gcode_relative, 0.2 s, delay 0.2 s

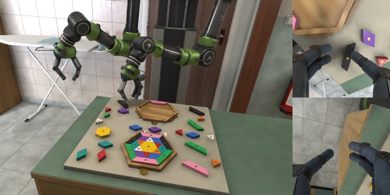R 390 -443 973, -1 2 -100, -33 95 2, 27, tips 0 -23 145, 12 22 147, -12 22 147. L 375 -165 901, 0 1 -100, 77 -64 -1, 35, tips 0 27 146, 12 -25 146, -12 -25 146. Base. Camera 1164 6 1307, -89 -11 -45, -15 99 5

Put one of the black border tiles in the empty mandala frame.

T1 G91 G1 X0.1 Y-0.3 Z0.8
T2 G91 G1 X-0.3 Y-1.0 Z-0.3 A0.0 B0.0 C0.0 S35.1
